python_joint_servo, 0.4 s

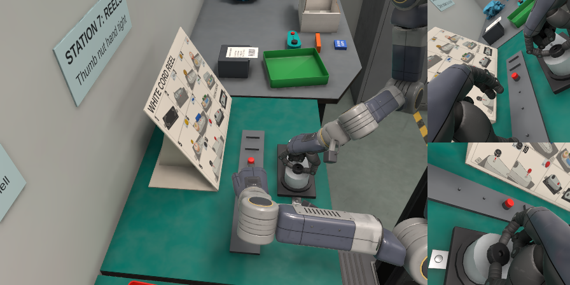R joints 62 -12 -115 98 -47 -91 71, 334 25 58, 1 1 -100, 91 -40 0, 14, tips 17 26 107, 18 66 108, 7 45 63, -10 43 56, -22 42 51. L joints 56 33 -56 79 84 -91 -81, 451 167 122, 4 -34 -94, -9 94 -34, 65, tips 15 -7 125, 24 -87 126, 7 -86 125, -10 -40 66, -21 -39 60. Torso joints 744. Base. Camera 459 691 794, 12 -72 -69, -99 -11 -6
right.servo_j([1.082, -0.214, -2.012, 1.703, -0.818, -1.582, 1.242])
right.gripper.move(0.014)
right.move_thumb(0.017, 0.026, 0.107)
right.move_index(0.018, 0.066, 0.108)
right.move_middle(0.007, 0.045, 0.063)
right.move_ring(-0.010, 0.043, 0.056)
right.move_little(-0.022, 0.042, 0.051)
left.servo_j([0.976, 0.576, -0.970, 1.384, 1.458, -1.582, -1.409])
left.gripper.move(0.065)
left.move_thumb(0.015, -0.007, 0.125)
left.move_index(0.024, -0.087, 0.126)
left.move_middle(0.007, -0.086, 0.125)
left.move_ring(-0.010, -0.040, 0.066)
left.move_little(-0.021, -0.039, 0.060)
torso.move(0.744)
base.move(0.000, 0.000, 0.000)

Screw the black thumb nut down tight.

right.servo_j([1.124, -0.311, -2.002, 1.641, -0.924, -1.623, 1.315])
right.gripper.move(0.000)
right.move_thumb(0.018, 0.030, 0.104)
right.move_index(0.019, 0.060, 0.105)
left.servo_j([0.977, 0.575, -0.970, 1.384, 1.457, -1.581, -1.409])
left.move_index(0.024, -0.086, 0.125)
left.move_ring(-0.010, -0.040, 0.065)
